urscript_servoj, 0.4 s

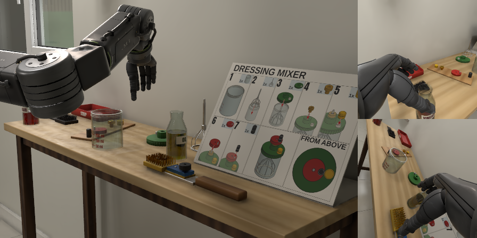R joints 47 84 -28 114 106 -69 -16, 447 -320 212, 6 6 -100, 70 70 9, 81, tips 13 -10 103, 18 89 104, 3 90 105, -11 90 102, -24 88 86. L joints 0 70 19 91 120 -66 -9, 477 411 178, 7 -68 -73, -96 16 -24, 76, tips 13 5 104, 18 -83 105, 3 -84 105, -10 -85 102, -24 -84 88. Torso joints 683. Base. Camera -256 -1255 394, 65 73 -21, 74 -67 1
servoj([0.8257, 1.4680, -0.4881, 1.9957, 1.8489, -1.2033, -0.2872]) # right
rq_move(0) # right
set_thumb([0.013, -0.010, 0.103]) # right
set_index([0.018, 0.089, 0.104]) # right
set_middle([0.003, 0.090, 0.105]) # right
set_ring([-0.011, 0.090, 0.102]) # right
set_little([-0.024, 0.088, 0.086]) # right
servoj([-0.0048, 1.2270, 0.3230, 1.5905, 2.0886, -1.1456, -0.1510]) # left
rq_move(15) # left
set_thumb([0.013, 0.005, 0.104]) # left
set_index([0.018, -0.083, 0.105]) # left
set_middle([0.003, -0.084, 0.105]) # left
set_ring([-0.010, -0.085, 0.102]) # left
set_little([-0.024, -0.084, 0.088]) # left
set_torso([0.683])
set_base([0.000, 0.000, 0.0000])

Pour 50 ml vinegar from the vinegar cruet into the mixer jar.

servoj([0.8262, 1.4671, -0.4883, 1.9955, 1.8478, -1.2042, -0.2868]) # right
servoj([-0.0299, 1.1080, 0.3062, 1.4672, 2.1173, -1.1105, -0.1666]) # left
set_ring([-0.011, -0.085, 0.102]) # left
set_little([-0.024, -0.085, 0.088]) # left
set_base([0.000, 0.000, -0.0006])
